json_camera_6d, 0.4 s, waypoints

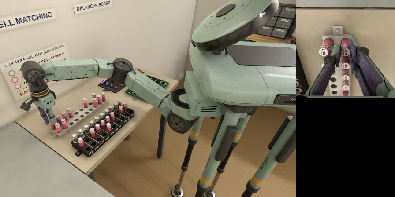R -435 98 840, -3 80 60, -84 -35 42, 17. Base. Camera 668, 4 -80 -60
{"arm": {"position": [-0.435, 0.098, 0.840], "rotation": [-0.547, 0.486, -0.682, -0.837, -0.349, 0.422], "gripper": 0.017}, "base": [0.000, 0.000, 0.000]}

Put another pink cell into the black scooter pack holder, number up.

{"arm": {"position": [-0.435, 0.087, 0.832], "rotation": [-0.547, 0.486, -0.681, -0.836, -0.349, 0.423], "gripper": 0.011}, "base": [0.000, 0.000, 0.000]}
